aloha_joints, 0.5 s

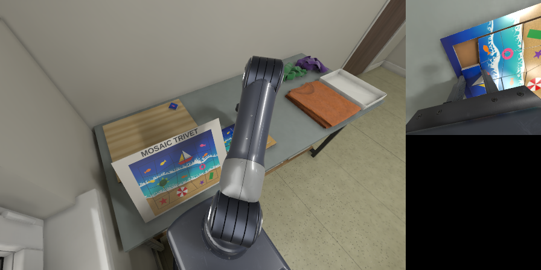R joints 44 66 64 1 50 45, 463 -386 841, 1 0 -100, -100 -1 -1, 40. Torso joints 572. Base. Head -29 53. Camera 7 116 1590, 53 -29 -80, -48 -88 0
[0.766, 1.147, 1.124, 0.009, 0.868, 0.786, 0.36, 0.572, 0.000, 0.000, 0.000, -0.504, 0.921]

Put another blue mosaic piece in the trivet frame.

[0.766, 1.154, 1.127, 0.009, 0.860, 0.786, 0.31, 0.572, 0.000, 0.000, 0.000, -0.503, 0.920]
